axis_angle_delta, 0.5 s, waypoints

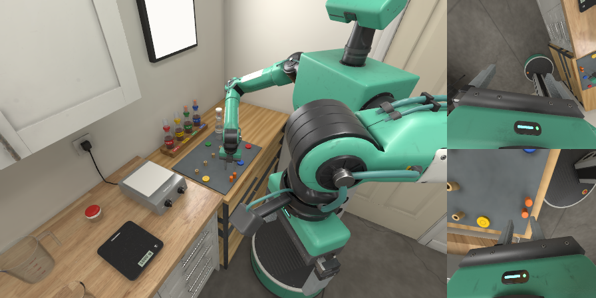R 406 -214 105, 1 0 -100, -89 46 0, 36. L 542 451 589, 0 0 -100, 0 -100 0, 110. Base. Camera 689 583 932, -23 -74 -64, -95 30 -1

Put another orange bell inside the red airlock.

right position: -0.4 1.3 -2.3; rotation: 0.62 -0.72 0.32 0.2
left position: 0.0 0.0 0.0
base: 0.0 0.0 0.0
